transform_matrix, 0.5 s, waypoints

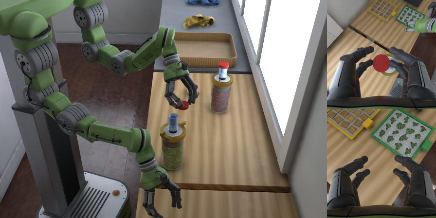R 641 -396 113, 52 -35 -78, -56 -83 0, 60, tips 18 -38 147, 18 38 147, -18 38 147, -18 -38 147. L 592 -57 310, 47 -46 -76, -67 -74 3, 35, tips 18 26 147, 18 -25 147, -18 -28 147, -18 28 147. Base. Camera 881 -1112 1111, -26 75 -61, 94 33 0
right matrix: 0.648 -0.556 0.521 0.641 -0.434 -0.831 -0.347 -0.396 0.626 -0.001 -0.780 0.113; gripper: 0.060; thumb: 0.018 -0.038 0.147; index: 0.018 0.038 0.147; middle: -0.018 0.038 0.147; ring: -0.018 -0.038 0.147
left matrix: 0.577 -0.670 0.467 0.592 -0.492 -0.742 -0.456 -0.057 0.652 0.033 -0.758 0.310; gripper: 0.035; thumb: 0.018 0.026 0.147; index: 0.018 -0.025 0.147; middle: -0.018 -0.028 0.147; ring: -0.018 0.028 0.147
base: 0.000 0.000 0.000

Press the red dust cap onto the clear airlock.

right matrix: 0.648 -0.555 0.521 0.641 -0.434 -0.832 -0.346 -0.396 0.626 -0.002 -0.780 0.113; gripper: 0.061
left matrix: 0.549 -0.698 0.460 0.566 -0.531 -0.716 -0.453 -0.088 0.646 0.005 -0.764 0.291; gripper: 0.034; thumb: 0.018 0.025 0.147; middle: -0.018 -0.007 0.141; ring: -0.018 0.006 0.140
